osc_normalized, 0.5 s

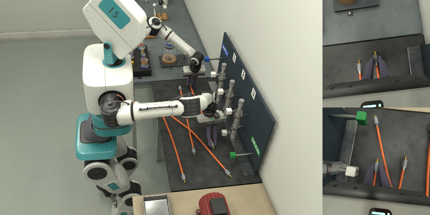R 540 -132 23, 11 -30 -95, -99 -2 -11, 17. L 530 367 22, 0 31 -95, 100 2 0, 17. Base. Camera 82 -1235 1300, 12 73 -67, 99 -14 3

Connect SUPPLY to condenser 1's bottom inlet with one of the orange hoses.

[-0.183, 0.085, 0.512, 0.089, -0.082, 0.404, 0.99, -0.180, -0.018, 0.548, -0.018, -0.012, -0.423, 1.00, 0.000, 0.000, 0.000]
